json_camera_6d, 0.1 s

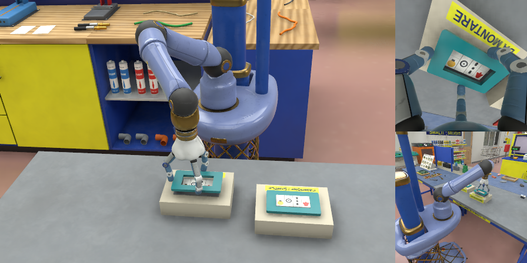R -19 136 1223, 7 84 54, 99 3 -16, 99, tips 0 -59 146, 49 29 146, -48 28 146. Base. Camera 847, -6 -85 -53
{"arm": {"position": [-0.019, 0.136, 1.223], "rotation": [0.152, -0.541, 0.827, 0.986, 0.028, -0.163], "gripper": 0.099, "thumb": [0.000, -0.059, 0.146], "index": [0.049, 0.029, 0.146], "middle": [-0.048, 0.028, 0.146]}, "base": [0.000, 0.000, 0.000]}

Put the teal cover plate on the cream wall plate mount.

{"arm": {"position": [-0.020, 0.140, 1.226], "rotation": [0.152, -0.543, 0.826, 0.986, 0.027, -0.164], "gripper": 0.084, "thumb": [0.000, -0.055, 0.147], "index": [0.043, 0.026, 0.146], "middle": [-0.041, 0.024, 0.146]}, "base": [0.000, 0.000, 0.000]}
